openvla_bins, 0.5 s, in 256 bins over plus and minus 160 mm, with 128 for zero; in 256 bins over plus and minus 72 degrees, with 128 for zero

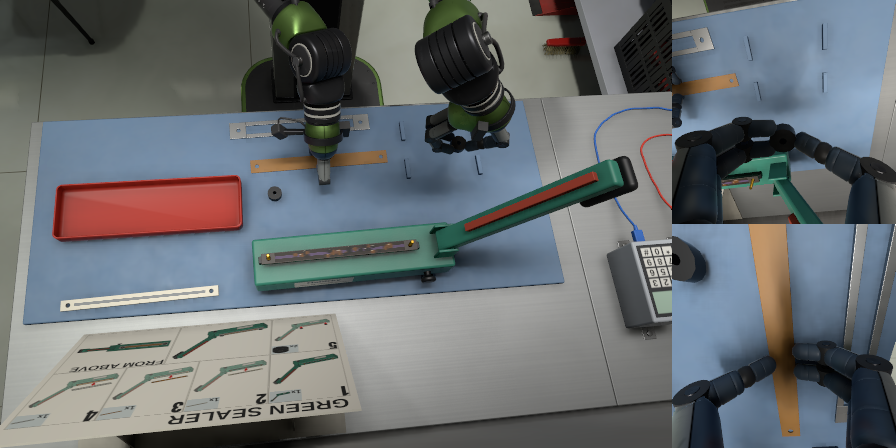R -31 -120 973, -6 32 95, -12 -94 31, 16, tips 0 -16 129, 12 17 131, -12 17 131. L 200 -127 846, -7 32 95, 99 15 2, 16, tips 0 18 129, 12 -16 129, -12 -15 130. Base. Camera 1756, 6 -32 -95

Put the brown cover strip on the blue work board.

128 128 128 128 128 128 46 128 116 133 128 138 132 128 138 132 128 128 128 128 128 128 1 128 128 128 128 128 128 128 128 128 128 128 128
